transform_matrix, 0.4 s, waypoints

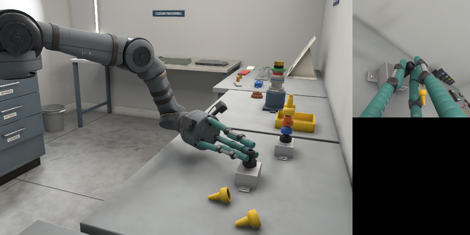R 398 -555 73, -51 -86 -4, -1 -3 100, 24. Camera -302 -646 369, 89 35 -30, 37 -93 1
matrix: 0.863 -0.012 -0.506 0.398 -0.506 -0.034 -0.862 -0.555 -0.007 0.999 -0.035 0.073; gripper: 0.024

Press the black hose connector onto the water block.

matrix: 0.863 -0.007 -0.505 0.397 -0.505 -0.038 -0.862 -0.557 -0.013 0.999 -0.036 0.073; gripper: 0.032
